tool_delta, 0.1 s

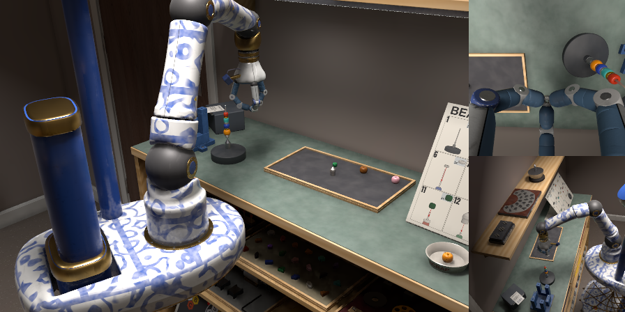R 22 519 1441, 1 100 -1, -26 1 96, 9, tips 0 -12 132, 11 6 132, -11 6 132. Base. Camera 694, -2 42 91, 100 5 0

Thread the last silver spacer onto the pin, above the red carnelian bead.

R528536485500500500491t500503498i494497496m505497496 B500500500
